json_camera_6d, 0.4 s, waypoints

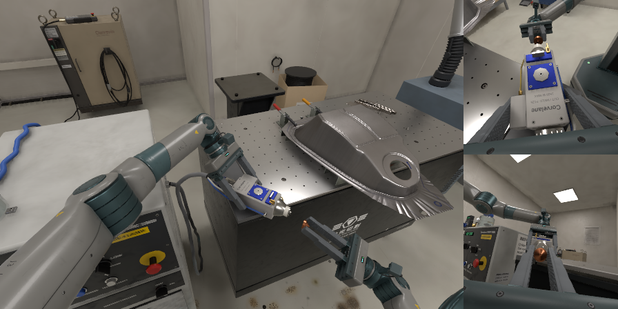R 219 203 639, -79 -59 14, 53 -55 65, 26. L 58 127 724, 57 79 20, -53 55 -65, 98. Camera 579, 0 -77 -63
{"right": {"position": [0.219, 0.203, 0.639], "rotation": [0.309, -0.587, -0.748, 0.526, -0.550, 0.649], "gripper": 0.026}, "left": {"position": [0.058, 0.127, 0.724], "rotation": [0.627, -0.267, -0.732, -0.527, 0.546, -0.651], "gripper": 0.098}}

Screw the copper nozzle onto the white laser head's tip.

{"right": {"position": [0.191, 0.177, 0.644], "rotation": [0.309, -0.586, -0.749, 0.527, -0.550, 0.648], "gripper": 0.000}, "left": {"position": [0.057, 0.126, 0.723], "rotation": [0.631, -0.266, -0.729, -0.530, 0.539, -0.655], "gripper": 0.088}}
